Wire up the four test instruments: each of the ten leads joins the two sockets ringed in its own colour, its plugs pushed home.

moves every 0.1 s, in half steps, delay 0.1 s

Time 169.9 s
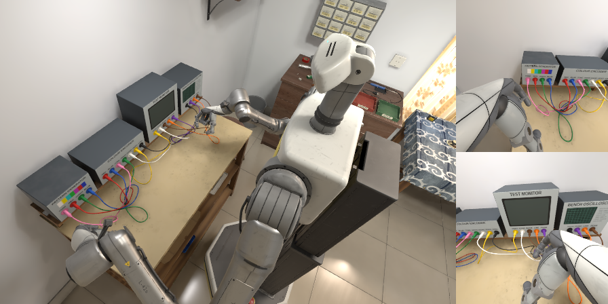C550 R494698448468581451429514569034t514516625i516586627m507547580r489544571e604701464 L426698323525581553596486476035t514484625i516414626m507453580r489456571e509687250

hold
hold
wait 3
R503500503
L503496503
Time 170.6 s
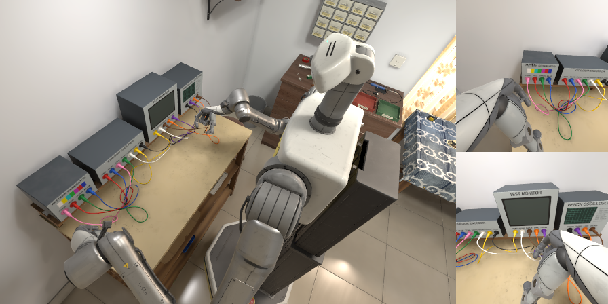C550 R494698448468581451429514569034t514516625i516586627m507547580r489544571e604701464 L425698323525581553596486476035t514484625i516414626m507453580r489456571e509687249

hold
R503498500
hold
hold
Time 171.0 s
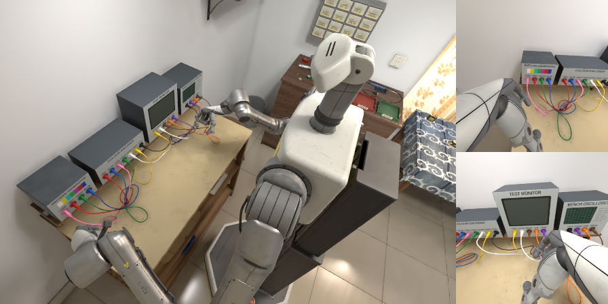C550 R494698448468581451429514569034t514516625i516586627m507547580r489544571e604701464 L426698324525581553596486476035t514484625i516414626m507453580r489456571e509687250

hold
hold
hold
hold
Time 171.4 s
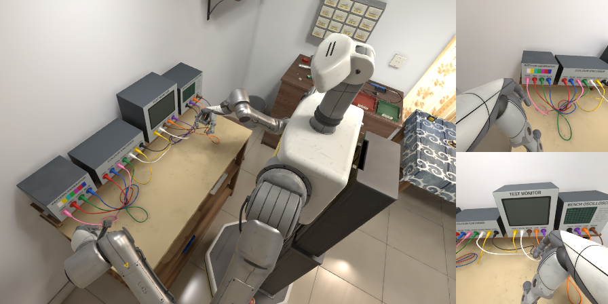C550 R494698448468581451429514569034t514516625i516586627m507547580r489544571e604701464 L425698324525581553596486476035t514484625i516414626m507453580r489456571e509687250

hold
hold
hold
hold
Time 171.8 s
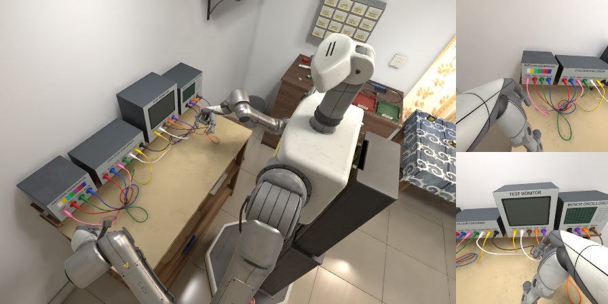C550 R494698448468581451429514569034t514516625i516586627m507547580r489544571e604701464 L426698324525581553596486476035t514484625i516414626m507453580r489456571e509687250

done
